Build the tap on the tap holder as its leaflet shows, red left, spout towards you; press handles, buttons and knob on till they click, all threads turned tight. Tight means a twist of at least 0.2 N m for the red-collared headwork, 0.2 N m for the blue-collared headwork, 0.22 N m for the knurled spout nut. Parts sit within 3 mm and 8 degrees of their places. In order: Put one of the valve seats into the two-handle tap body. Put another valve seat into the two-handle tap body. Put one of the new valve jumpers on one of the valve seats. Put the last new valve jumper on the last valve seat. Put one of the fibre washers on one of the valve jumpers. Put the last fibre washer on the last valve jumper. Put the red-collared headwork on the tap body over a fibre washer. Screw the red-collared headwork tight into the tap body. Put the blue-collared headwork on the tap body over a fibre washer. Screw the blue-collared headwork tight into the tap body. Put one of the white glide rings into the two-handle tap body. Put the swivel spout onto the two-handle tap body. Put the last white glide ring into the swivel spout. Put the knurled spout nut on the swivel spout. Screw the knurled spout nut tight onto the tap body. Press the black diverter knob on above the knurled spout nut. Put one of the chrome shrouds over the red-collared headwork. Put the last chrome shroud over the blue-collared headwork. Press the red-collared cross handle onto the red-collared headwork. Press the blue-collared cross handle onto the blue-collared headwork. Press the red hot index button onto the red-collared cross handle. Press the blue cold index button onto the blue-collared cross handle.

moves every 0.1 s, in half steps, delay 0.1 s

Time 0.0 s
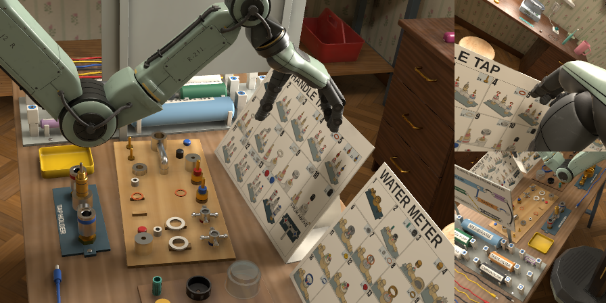C533 R546661530500600500600500505115t519487648i527625649m505626650r484626645e449653504

hold
B496500500
B485500500
B472500500
B461500500
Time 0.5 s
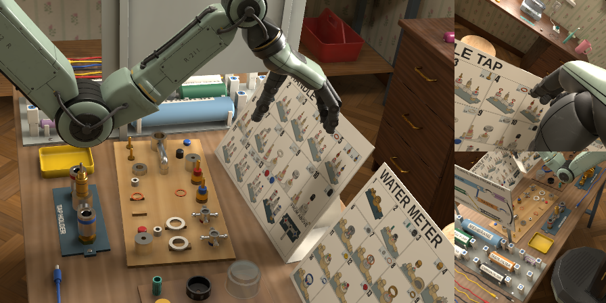C533 R541662530499600500600501505115t519487648i527625649m505626650r484626645e443653504

B453500500
B451500500
B453500501
B460500501
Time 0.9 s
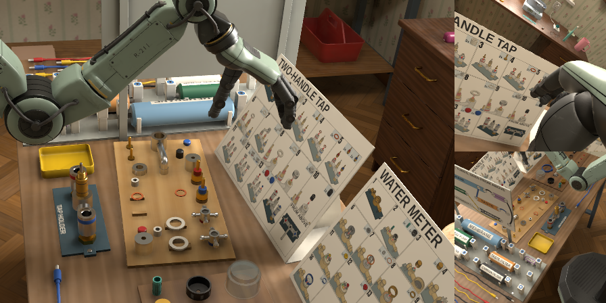C533 R518660529500600500600500505115t519487648i527625649m505626650r484626645e422653503

B471500500
B484500500
hold
hold
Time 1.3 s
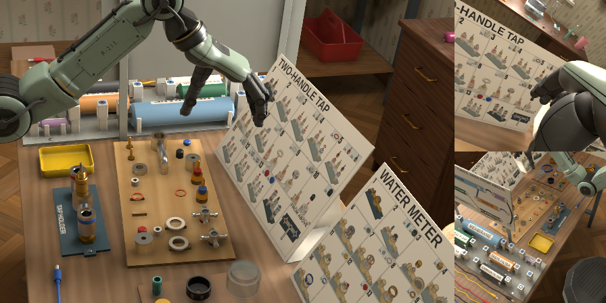C533 R510660528500600500600500505115t519487648i527625649m505626650r484626645e413653503

hold
hold
hold
hold
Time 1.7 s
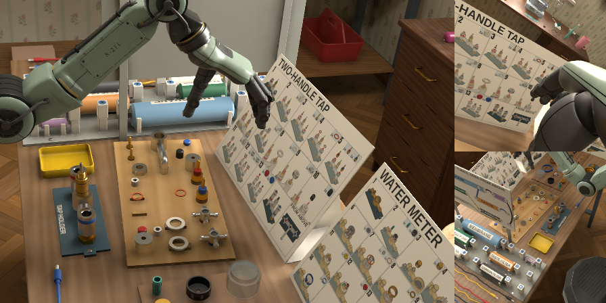C533 R511661528500600500600500505115t519487648i527625649m505626650r484626645e413653503

hold
hold
hold
hold
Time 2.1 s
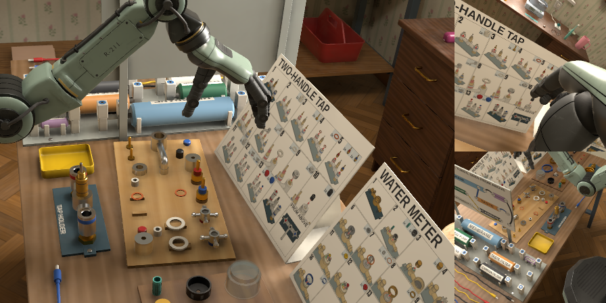C533 R511661528500600500600500505115t519487648i527625649m505626650r484626645e413653503

Rm500499500
Ri497500500m500482500r500490501
Ri495500500m500452485r500456495
Ri493500499m502435458r502426464
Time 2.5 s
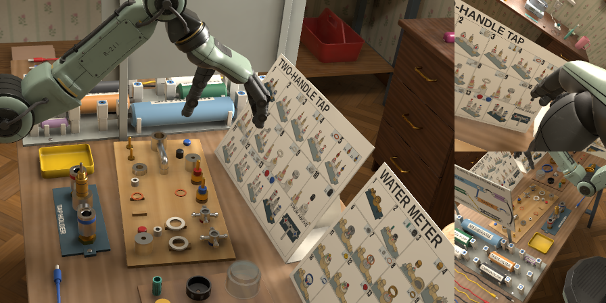C533 R511661528500600500600500505109t519487648i525625649m505605648r484611646e413653503

Rm503448444r503436441
Rm503475456r503467445
Rr501495468
Rm500498493r500500489
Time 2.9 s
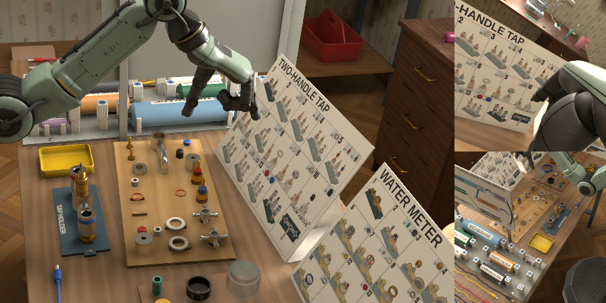C533 R511661528500600500600500505081t519487647i520621650m508553593r487548588e413653503

Rr500500495
R493500497500498500500t500503501i500497500m500500499
R478502491500494500500t500507501i500494500
R459504483500488500500t500510501i500492500
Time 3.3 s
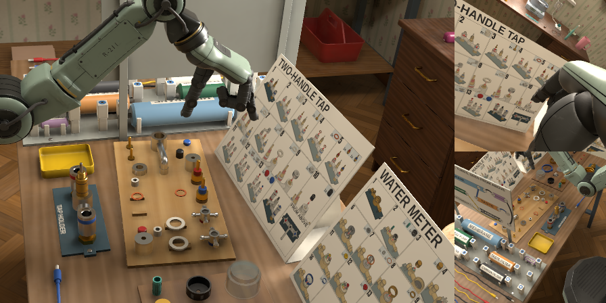C533 R509661527500600500600500507076t520490648i520616651m508552590r486548580e412654502

R441506476500484500500t500511500i500494499
R428506470500482500500t500510500i500493499
R419508467499478502500t500510500i500492500
R410510465501476503500t500510500i500490496
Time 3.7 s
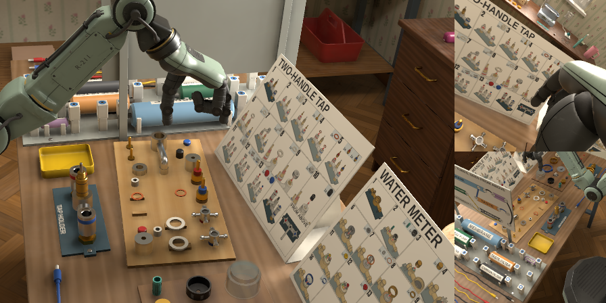C533 R496662522501600500598499519060t520502649i520608650m508553590r487548580e404659498

R410510465501476503500t500510496i500489490
R411510464499474502500t500511489i501489485
R409510463499474502500t501511484i502491484
R409510465501476503500i502491490
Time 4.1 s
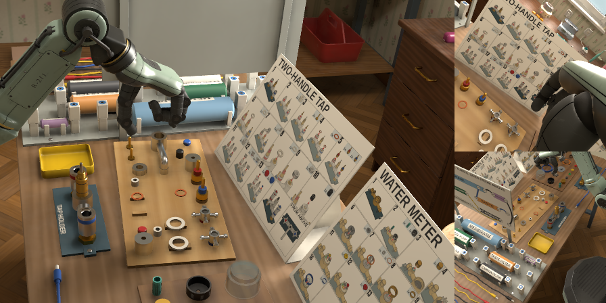C533 R476664514502600500592499538038t520516642i521593638m508553590r487548580e389666491

R409510465500476504500t502506490i502491496
R413510464498476504500t501507494i500497499
R417510466499476502500t501509497i500496500
R424508469499478502500t499501501i500497499
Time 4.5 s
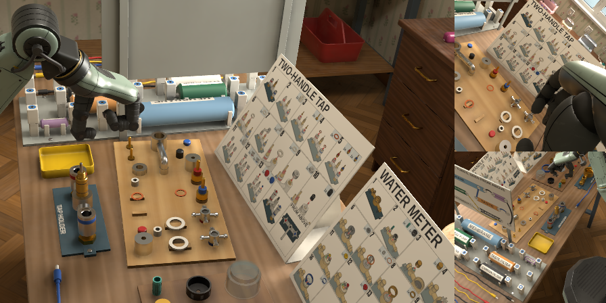C533 R454666505502600500583499556023t522526629i522584631m508553590r487548580e370670486

R437506474499482502500t500506500i502489496m500500497r500501497
R452506480500486504500t500497499i500498500m499500500r500501500
R465506486500490504500t501501499m500500501
R478504491499494502500t501502499m500500502
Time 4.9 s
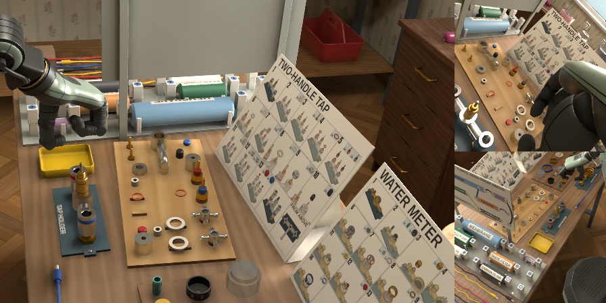C533 R442667501501600501576499565020t522527629i523579630m508553589r487549579e362671486

Rt501507498i501495498m500500499r500500499
Rt500501500i500501500m500499500r500499500
Rt500501500i500501500m500499500
Rm500500501
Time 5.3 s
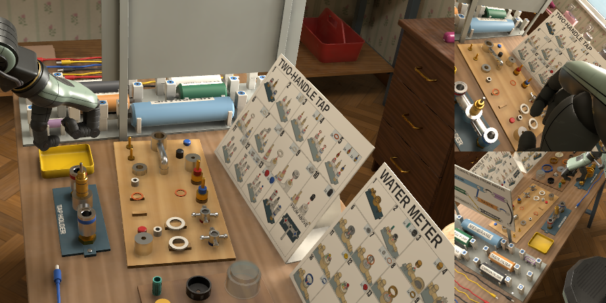C533 R441667500501600500575499566015t522532628i523579630m508552589r487548579e361671486

B496500500
B487500500
B479500500
B480500500
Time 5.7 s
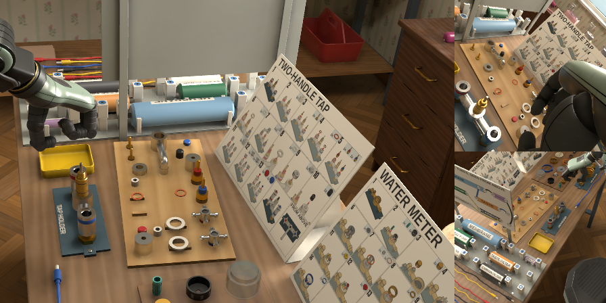C533 R437668500500600500575500566016t522532628i523581630m508552590r487548580e357671486

B489500500
hold
hold
hold
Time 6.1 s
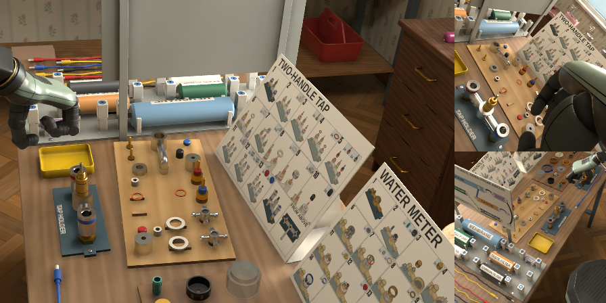C533 R433667500501600500575499566016t522532628i523581630m508552590r487548580e353671485

hold
hold
hold
hold
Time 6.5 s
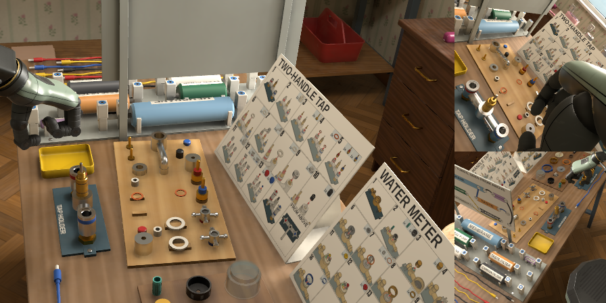C533 R432667500501600500575499566016t522532628i523581630m508552590r487548580e354671485

hold
hold
R505500513
R515504528500502500500t500501500i500499500
